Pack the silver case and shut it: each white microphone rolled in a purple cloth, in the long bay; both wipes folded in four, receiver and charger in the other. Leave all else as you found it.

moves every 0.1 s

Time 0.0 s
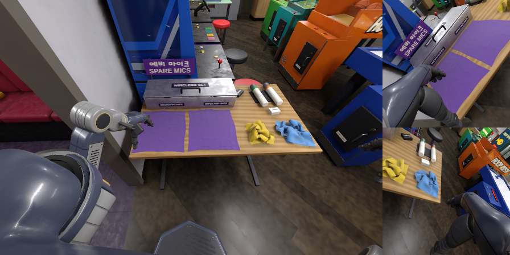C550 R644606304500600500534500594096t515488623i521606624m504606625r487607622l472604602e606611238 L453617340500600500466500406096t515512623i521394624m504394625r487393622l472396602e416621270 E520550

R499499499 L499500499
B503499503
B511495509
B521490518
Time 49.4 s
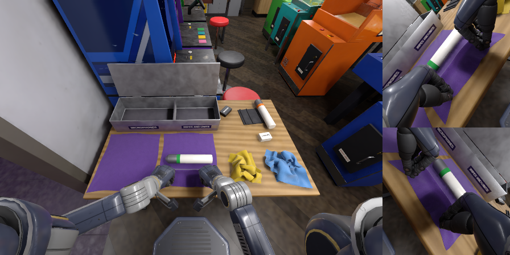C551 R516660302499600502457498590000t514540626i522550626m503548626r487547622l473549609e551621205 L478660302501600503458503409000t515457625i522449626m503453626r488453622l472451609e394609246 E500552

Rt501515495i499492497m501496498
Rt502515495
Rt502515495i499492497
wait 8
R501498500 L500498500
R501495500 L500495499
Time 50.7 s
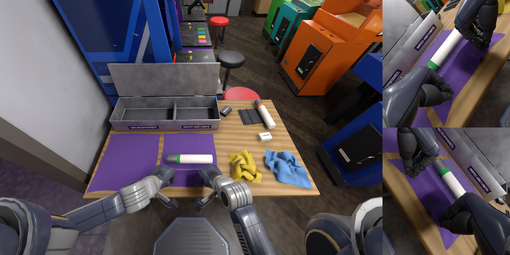C552 R516659302499600502457498590000t514542625i522549625m504548626r487547622l473549609e551621205 L478659302501600502458503409000t514456625i522449626m503453626r488453622l472451609e394609245 E500552

R500493500i498492497 L500493499
R500491499 L501492499i498508497
R500491499 L501491499
R501492500t501502499i499500500m500503499r500504500l500502500 L501492500t501500499i499501499m501497499r500496500l500497500
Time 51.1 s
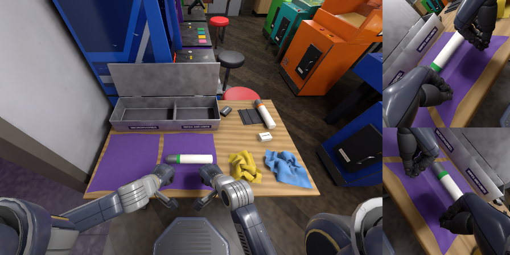C552 R516656302499600502457498590000t514542625i522549625m504548626r487547622l473549609e552622206 L478656302501600502458503409000t514456625i521449626m503453626r488453621l472451609e394609246 E500552

R501495500t501501499i499501500l500504500 L500496500
Ll500497500
Rt501503499 Lt501495498i499504499m500500499
Rt501505499i500499500m500499500
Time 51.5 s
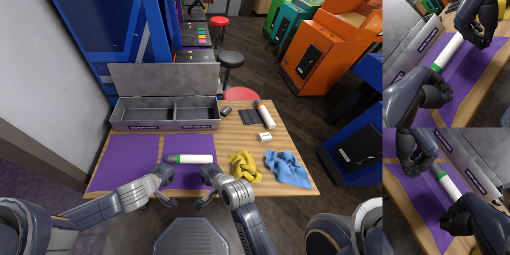C552 R516655302499600502457498590000t514540625i521549625m504550625r487551622l473553609e552622206 L478656302501600502458503409000t515457625i521448626m504450625r488449622l472447609e394609246 E500552

Lm500501500
hold
Rt501504499i500499500
Rt501503499m500500499 Lt501496499i500503499
Rm500500499
Lt500497499
Rt501504498m500499500
Rt501505498
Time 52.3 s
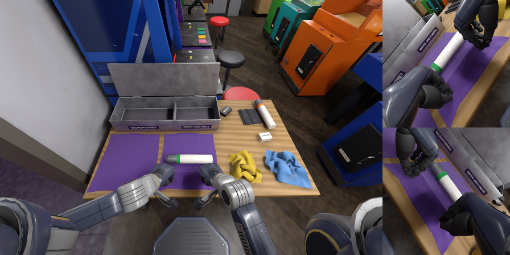C552 R516655302499600502457498590000t514541625i521550626m504551625r487551622l473553609e552622206 L478656302501600502458503409000t515458625i521448626m504450625r488449622l472447609e394609246 E500552

Ri500499499
Ri500498499
Li500502499
Ri499500500
Rt501504499i500501500
Lt500496499i500503499
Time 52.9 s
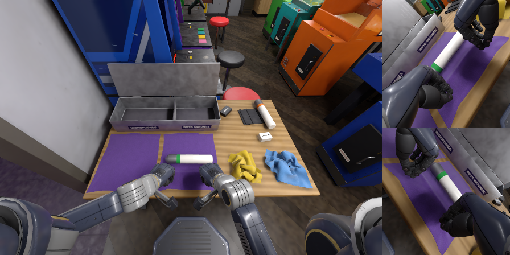C552 R516655302499600502457498590000t513540625i521549625m504550625r487551622l473553609e552622206 L478656302501600502458503409000t515458625i521448626m504450625r488449622l472447609e394609246 E500552

Rt501505499
Rt501504499i500501500
Ri500502500
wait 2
Rt501503499i501505501m500501500r500501500l500501500 Lt500498499i499502499m500499500r500499500l500499500
R500501500t501494500i501511502m500508501r500509501l499508501 L501500500t500507500i500493501m500492501r499491501l499492501
R500501501t501482500i501520502m500516502r500520501l499519501 L501500501499500500500t500519500i500481501m500481501r499480501l497482501
R500501502499500500500t502479500i502526500m500525501r500524500l500522500 L501501502t501524500i501479500m500479500r500477500l500477500
